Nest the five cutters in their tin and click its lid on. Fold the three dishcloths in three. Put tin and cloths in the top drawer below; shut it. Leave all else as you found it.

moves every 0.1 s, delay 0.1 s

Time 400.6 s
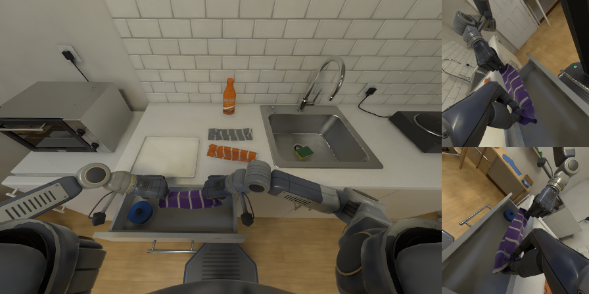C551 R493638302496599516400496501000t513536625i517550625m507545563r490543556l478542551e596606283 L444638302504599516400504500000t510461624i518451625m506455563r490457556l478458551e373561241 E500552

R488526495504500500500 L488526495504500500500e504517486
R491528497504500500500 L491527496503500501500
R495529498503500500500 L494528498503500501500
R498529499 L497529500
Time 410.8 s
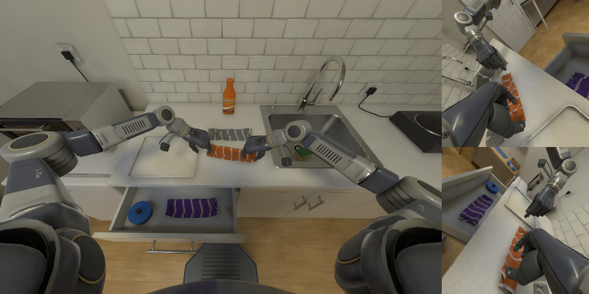C551 R534634347498599514401496515022t515521625i515572625m506543574r490540566l478539560e612585280 L480634356506599513401504515022t515479625i515427625m506456574r490460566l479461560e397568300 E500552

R518508528499503500500 L520508533499503500500e541505526
R514512522500503500500 L517511527500503500500e538510519
R508514512 L509514515e525511510
R502514503 L502514504
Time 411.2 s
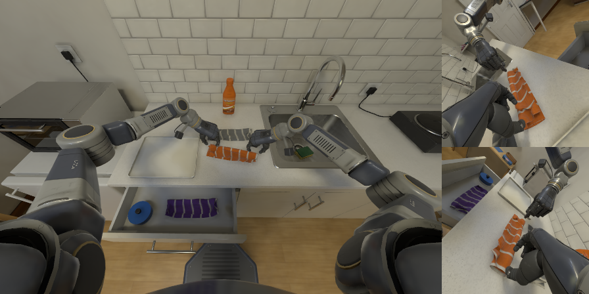C551 R541639359498599513402495519022t515521625i515572625m506543574r490540566l478539560e609587284 L488639369507599510402504520022t515479625i515427625m506456574r490460566l479461560e414572311 E500552

R499508498500500499500 L499509499
hold
hold
hold
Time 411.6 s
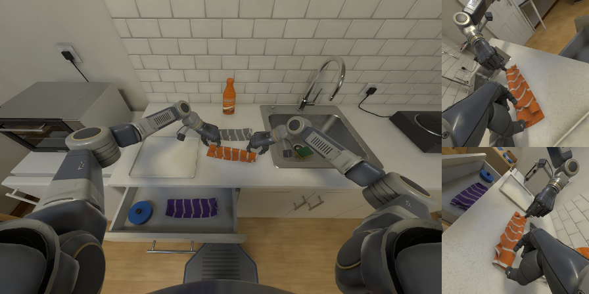C551 R541642359499599512402496519022t515521625i515572625m506543574r490540566l478539560e608588285 L489642370506599511402504520022t515479625i515427625m506456574r490460566l479461560e417574312 E500552

hold
hold
R498499499 L499499498
R498498499 L498499498
L498499499
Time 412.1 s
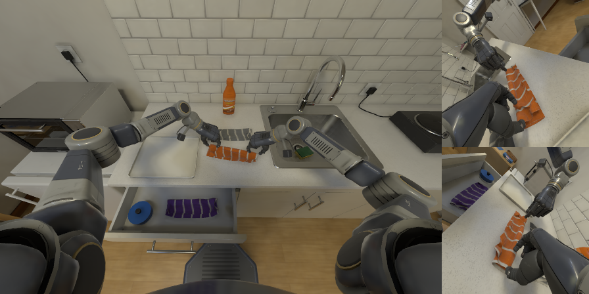C551 R541642359499599512402496519022t515521625i515572625m506543574r490540566l478539560e608588285 L489642370506599511402504519022t515479625i515427625m506456574r490460566l479461560e417574311 E500552

hold
hold
hold
R499506499 L500505498
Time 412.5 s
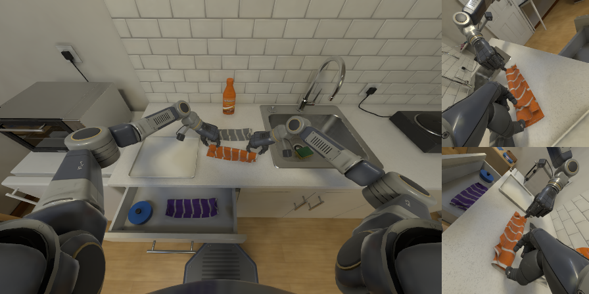C551 R541642359499599512402496519022t515521625i515572625m506543574r490540566l478539560e608588285 L488642370506599511402504519022t515479625i515427625m506456574r490460566l479461560e417574311 E500552

R499512499 L500511498
R499513498 L500513499
R499513498 L500513500
R499512499 L501512499
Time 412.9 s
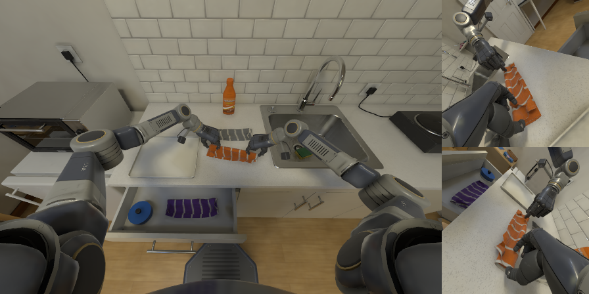C551 R541646359499599512402496519022t515521625i515572625m506543574r490540566l478539560e606590285 L489646370506599511402504519022t515479625i515427625m506456574r490460566l479461560e418576311 E500552

R499510499e497503502 L500510499
R499507499e498501502 L500507499
R499505498e498502501 L500505498
R499503498e498502501 L500503498
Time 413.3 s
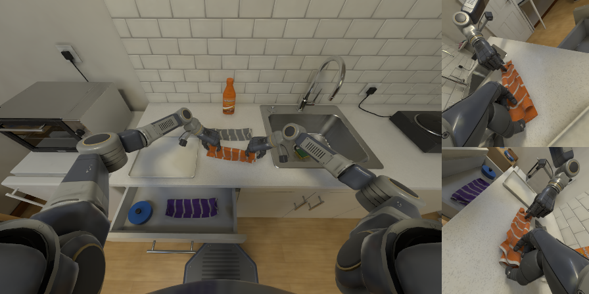C551 R540651359499599512402496519022t515521625i515572625m506543574r490540566l478539560e605592284 L489651370506599511402504519022t515479625i515427625m506456574r490460566l479461560e420579311 E500552

R500503499e498502501 L499503499
Ri499500501e498502501
hold
Rt501500500i499499500 Lt501500500
hold
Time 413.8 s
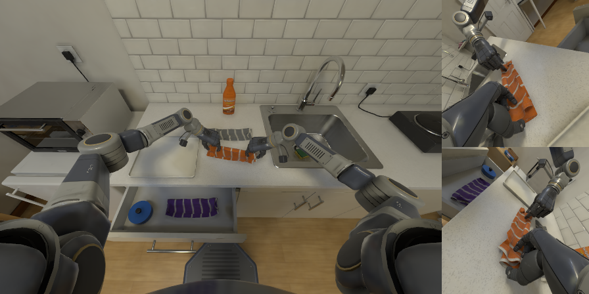C551 R540651360499599513402496519021t514521624i515572626m506543574r490540566l478539560e605592285 L489651370506599511402504519022t515479624i515427625m506456574r490460566l479461560e420580312 E500552

hold
R498503499t501505500i501494500 L501502498t500495500i500505500
R497503500 L502502498
R497503500 L503503498i500505500
R497503500t501506500i500494500 L503503498t501495500i500505500
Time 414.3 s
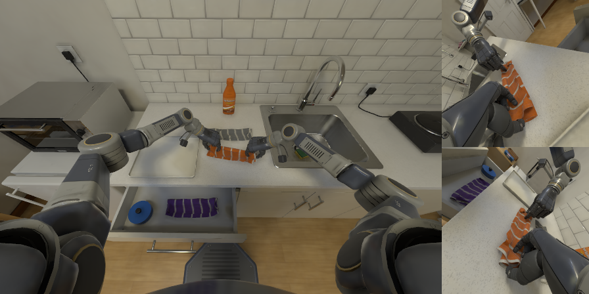C551 R540651360499599513402496519018t514523625i515569626m506543574r490540566l478539560e605592285 L490651370506599512402504519019t514477625i515431625m506456574r490460566l479461560e420579312 E500552

R497503499i500494500 L503503498t501494500i500505500
R497503499t500505500i500494500 L503503498i500505500
R497504500t501506500i501493500 L503503498t501493500i500506500
R497504500t500506500i501493500 L504503498t501492500i500506500
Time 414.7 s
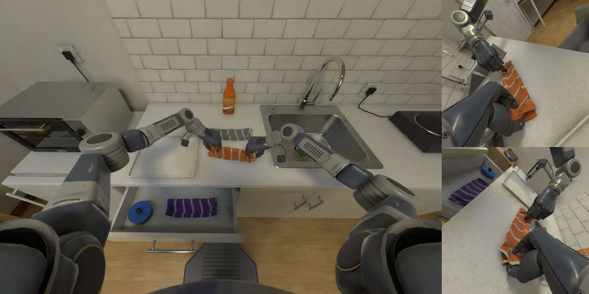C551 R539651360498599513402496519012t515526625i515564626m506543574r490540566l478539560e605592286 L491651370506599512402504519015t514476625i515436626m506456574r490460566l479461560e421579312 E500552

R497504500t501507499i501493499 L504503498i501506500
R497504499t500507499i501492499 L503503498t501492499i501507500
R498504499t500507499i501493499 L503503497t501491499i501507500e503499502
R498504499i500499500 L503503497t501492499i501507499
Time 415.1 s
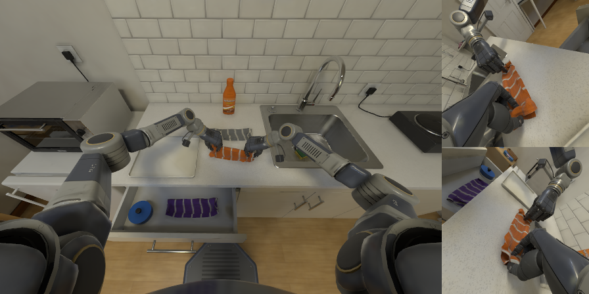C551 R537651360498599513402496520004t514531625i516557626m506543574r490540566l478539560e604593287 L492651370506599511402504519005t514469625i516443626m506456574r490460566l479461560e422580312 E500552

Rt501506500 Lt501494500i501507499
Rt501505500 Lt501493499i501507498
Rt501506500 Lt501498499
Rt501507500 Lt501492498
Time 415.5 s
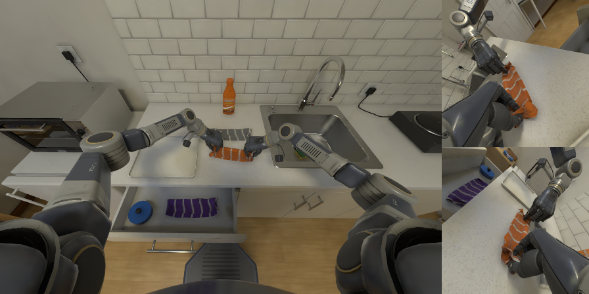C551 R537651361498599513402496520000t514535625i516557626m506543574r490540566l478539560e604593287 L493651370506599512402504519000t514467625i516447626m506456574r490460566l479461560e422579313 E500552

Rt501504499i500497499 Lt502483495i502513495m500500498r500500498l500500498
Rt502513496i502487496m500500498r500500499l500500499 Lt503475491i504521491m500500497r500500497l500500497
Rt503521492i504479492m500500497r500500497l501500497 Lt504473490i505524489m500500497
Rt504526489i505475489m500500497 Lm500500497r500500497l501500497
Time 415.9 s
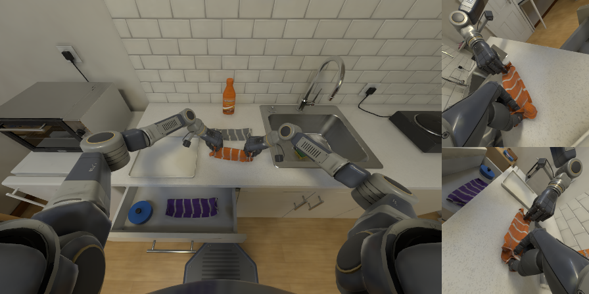C551 R537651361498599513402496520000t514538625i516555626m506543573r490540565l478539559e604593287 L493651370507599512402504519000t514465625i516448626m506456572r490460564l479461557e422579313 E500552

Rm500500497r500500497l501501497 Lm500500497r500500497
Rm500500497r500500497l501501497 Lm500500497r500500497l501499498
Rt504523490m500500497r500500497 Lm500500497r500500497l500500498
Rm500500497r500500497l500500498 Li505524489m500500497l500500498
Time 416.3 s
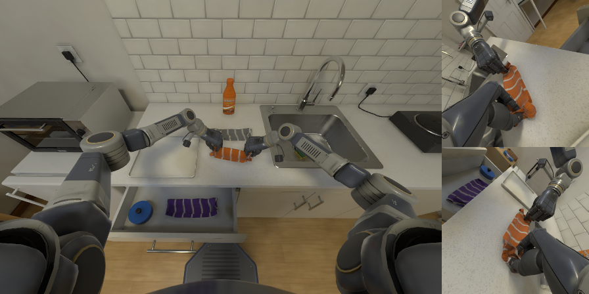C551 R537651360498599513402496520000t513540624i516554625m506543569r490540561l479540555e604593287 L493651370507599512402504519000t514465625i516448626m506456568r491460561l480460555e422579313 E500552

Rm500500497r500500497l500500498 Lm500500497r500499497l500500498
Rm500500497l500500498 Lm500500497l500499498
Rm500500497r500501498l500501498
Rm500500497 L499503499m500499498r499499499l500499499
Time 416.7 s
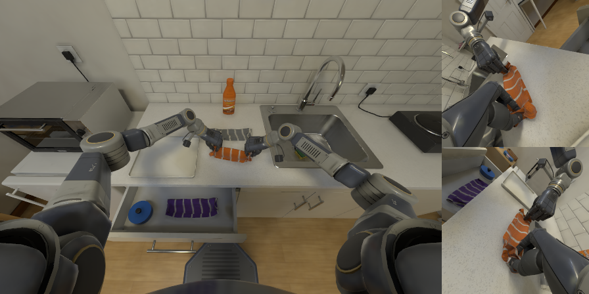C551 R537651360498599513402496519000t513540624i516554625m506544566r490540558l479540552e604593287 L493651370507599512402504519000t514465625i517448626m506456564r491459558l479460552e422579313 E500552

R501501499m500501498 L499501499r499499499l500499499
R501498499r499501499l500501499 L499497498
R501493498m500501499 L499492496r500499499
R501488497r499501499 L499488495i505524489l500499500
